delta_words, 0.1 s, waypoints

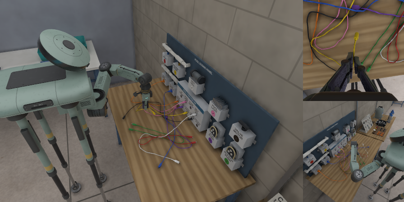R -45 938 1077, -1 100 0, 16 0 -99, 3. Base. Camera 1072, 0 63 77, 100 0 0

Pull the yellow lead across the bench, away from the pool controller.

R left 43 down 66 near 5 tipnear 1 tipleft 4 close 3 B500500500
